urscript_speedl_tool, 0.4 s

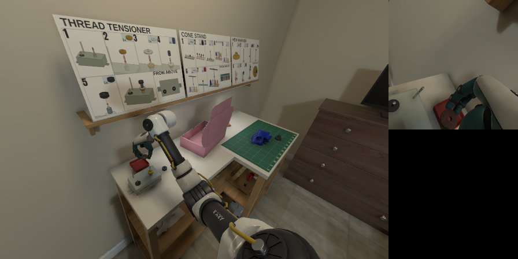R -203 472 515, 0 100 0, -98 0 18, 26, tips 15 24 125, 23 65 126, 6 65 125, -10 41 59, -21 41 53. Base. Head -48 28. Camera 601, 3 52 85, 100 -7 0

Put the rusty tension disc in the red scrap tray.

speedl(in_tool([-0.092, 0.111, 0.157, 0.01, 0.01, -0.10]), a=5)
rq_move(227)
set_thumb([0.000, 0.006, -0.002])
set_index([0.000, 0.000, 0.000])
set_middle([0.000, -0.003, 0.000])
set_ring([0.000, 0.002, -0.005])
set_little([-0.001, 0.002, -0.003])
set_base([0.000, 0.000, 0.000])
set_head([0.00, 0.00])
